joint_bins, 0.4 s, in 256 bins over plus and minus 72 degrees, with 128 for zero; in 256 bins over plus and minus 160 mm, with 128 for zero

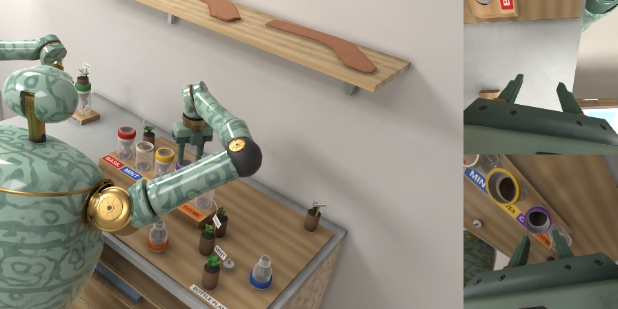R joints 150 50 -117 110 -96 109 -27, 466 -246 179, 0 0 -100, 70 -71 0, 45. L joints 144 53 -108 111 -102 116 -103, 462 250 181, 0 0 -100, -87 50 0, 68. Torso joints 207. Base. Camera -591 -710 929, 81 26 -52, 38 -91 15

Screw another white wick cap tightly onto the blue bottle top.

129 129 128 129 128 128 127 100 128 127 128 128 128 128 129 158 128 120 116 125
